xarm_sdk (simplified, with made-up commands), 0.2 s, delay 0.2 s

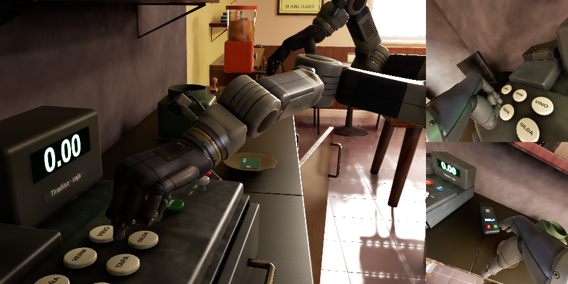R 492 52 317, -4 26 -96, 96 29 4, 96, tips 15 -12 123, 21 106 124, 4 106 125, -13 107 122, -28 104 102. L 468 741 217, 26 34 -90, -22 -89 -40, 0, tips 21 -44 80, 17 -48 125, 6 -44 74, -10 -40 66, -22 -39 60. Camera 127 1112 489, 47 -83 -30, -87 -49 0
right.set_servo_cartesian([492.2, 51.9, 316.8, 177.7, -15.1, 107.5])
right.set_gripper_position(850)
right.move_thumb(14.9, -12.0, 123.1)
right.move_index(21.1, 105.6, 124.3)
right.move_middle(3.9, 106.3, 125.3)
right.move_ring(-12.6, 106.7, 121.6)
right.move_little(-28.2, 104.3, 102.2)
left.set_servo_cartesian([467.6, 740.9, 216.8, -156.0, -8.7, -18.0])
left.set_gripper_position(0)
left.move_thumb(21.5, -43.9, 80.3)
left.move_index(17.2, -48.0, 124.5)
left.move_middle(6.1, -43.6, 74.2)
left.move_ring(-10.0, -40.0, 66.4)
left.move_little(-22.3, -38.7, 59.9)

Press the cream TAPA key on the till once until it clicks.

right.set_servo_cartesian([492.3, 52.1, 316.7, 177.7, -15.1, 107.5])
left.set_servo_cartesian([464.4, 744.1, 183.9, -156.1, -8.7, -17.9])
left.move_thumb(21.6, -44.1, 80.4)
left.move_index(16.8, -47.9, 124.5)
left.move_middle(6.0, -43.5, 74.9)
left.move_ring(-10.2, -40.2, 66.4)
left.move_little(-22.3, -38.7, 59.8)
